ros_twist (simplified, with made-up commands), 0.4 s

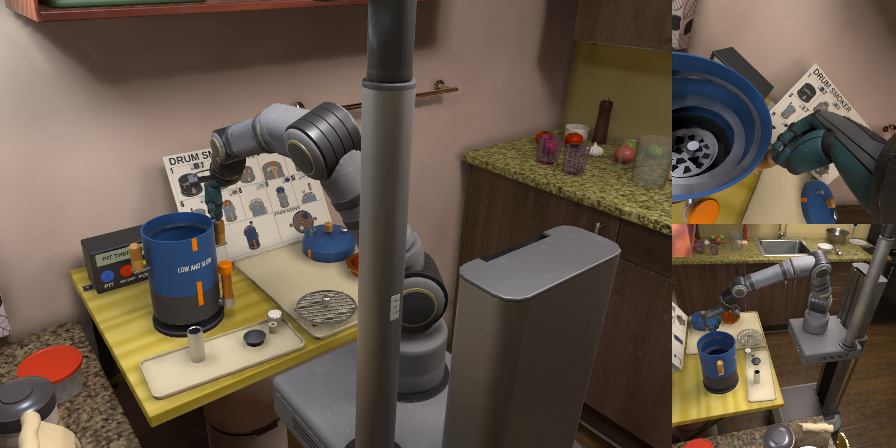R 559 95 219, 1 0 -100, 99 -13 1, 0, tips 13 37 102, 20 47 104, 5 45 104. Base. Camera -489 519 718, 74 -52 -43, -57 -82 0

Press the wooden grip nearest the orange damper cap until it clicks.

twist: {linear: {x: 0.001, y: -0.005, z: 0.048}, angular: {x: 0.00, y: 0.00, z: 0.00}}
gripper: {position: 0.000}
thumb: {thumb_x: -0.001, thumb_y: 0.004, thumb_z: -0.001}
index: {index_x: 0.000, index_y: -0.004, index_z: 0.000}
middle: {middle_x: 0.000, middle_y: -0.005, middle_z: -0.002}
cmd_vel: {linear: {x: 0.000, y: 0.000}, angular: {z: 0.000}}
